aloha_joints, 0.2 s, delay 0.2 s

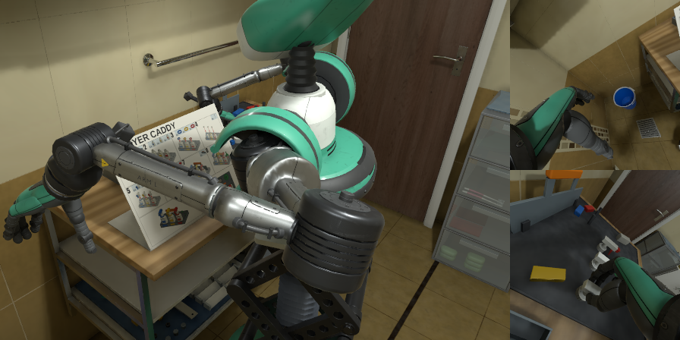R joints 87 69 -107 92 59 -93 136, 426 -496 63, -1 -1 -100, -30 -95 1, 17, tips 15 30 125, 24 63 126, 6 63 126, -10 41 66, -22 39 59. L joints 75 132 -56 132 109 -59 6, 301 438 335, -1 0 -100, -100 0 1, 96, tips 15 12 123, 21 -106 124, 4 -106 125, -12 -107 122, -28 -104 102. Torso joints 294. Base. Camera -162 834 797, 27 -81 -52, -94 -34 4
[1.306, 2.299, -0.974, 2.305, 1.901, -1.027, 0.104, 1.00, 0.015, 0.012, 0.123, 0.021, -0.106, 0.124, 0.004, -0.106, 0.125, -0.012, -0.107, 0.122, -0.028, -0.104, 0.102, 1.519, 1.208, -1.869, 1.604, 1.035, -1.629, 2.378, 0.18, 0.015, 0.030, 0.125, 0.024, 0.063, 0.126, 0.006, 0.063, 0.126, -0.010, 0.041, 0.066, -0.022, 0.039, 0.059, 0.294, 0.000, 0.000, 0.000]

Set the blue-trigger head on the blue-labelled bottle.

[1.306, 2.300, -0.974, 2.305, 1.902, -1.027, 0.103, 1.00, 0.015, 0.012, 0.123, 0.021, -0.106, 0.124, 0.004, -0.106, 0.125, -0.012, -0.107, 0.122, -0.028, -0.104, 0.102, 1.535, 1.218, -1.856, 1.624, 1.038, -1.658, 2.372, 0.00, 0.017, 0.049, 0.118, 0.022, 0.055, 0.123, 0.006, 0.055, 0.122, -0.010, 0.041, 0.063, -0.021, 0.039, 0.056, 0.294, 0.000, 0.000, 0.000]
